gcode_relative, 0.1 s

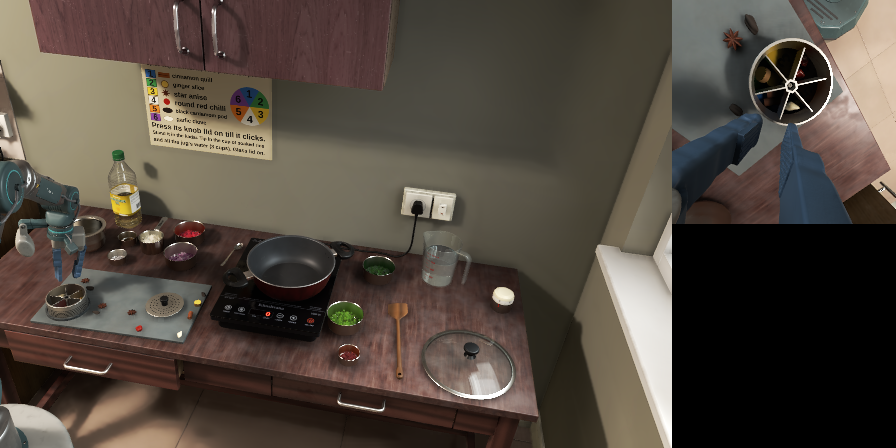R 645 -72 88, -3 16 -99, -20 97 16, 26. Base. Camera -802 -441 1142, 81 -24 -54, -25 -97 5

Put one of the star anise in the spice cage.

G91 G1 X18.0 Y-10.5 Z-9.7 A0.3 B0.3 C-5.7 S26.5
